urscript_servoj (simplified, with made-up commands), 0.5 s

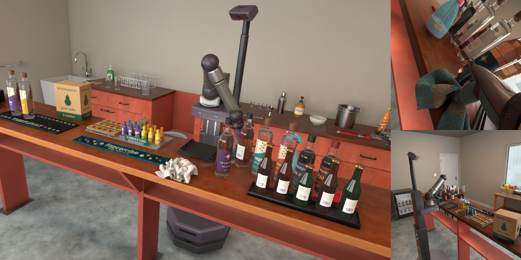R joints -14 52 41 126 33 -54 -53, 391 329 20, 30 3 -95, 73 64 25, 7, tips 11 34 124, 21 56 126, 3 56 126, -13 48 122, -28 49 109. Torso joints 857. Base. Camera 1819 566 674, -88 -33 -35, -38 92 9
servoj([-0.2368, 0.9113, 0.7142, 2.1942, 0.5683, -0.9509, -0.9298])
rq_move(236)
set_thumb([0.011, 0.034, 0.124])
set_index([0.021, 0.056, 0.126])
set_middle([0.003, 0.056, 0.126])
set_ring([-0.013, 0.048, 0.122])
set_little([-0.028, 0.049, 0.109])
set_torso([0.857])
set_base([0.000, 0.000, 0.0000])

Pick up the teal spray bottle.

servoj([-0.1963, 0.7619, 0.7624, 2.2471, 0.6759, -0.8622, -0.9460])
rq_move(255)
set_thumb([0.015, 0.035, 0.124])
set_index([0.021, 0.051, 0.125])
set_middle([0.004, 0.053, 0.125])
set_ring([-0.013, 0.047, 0.122])
set_base([0.000, 0.000, 0.0002])
